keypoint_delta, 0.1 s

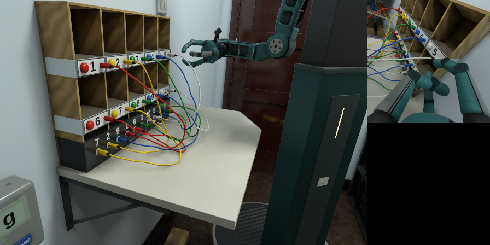R 16 90 991, -86 13 -49, -49 1 87, 30, tips 0 30 106, 18 10 152, -18 10 152. Base. Camera 353, 1 35 94, 100 -4 0

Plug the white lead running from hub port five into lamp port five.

R546489490485534534505547532t500500500i500500500m501500500 B500500500
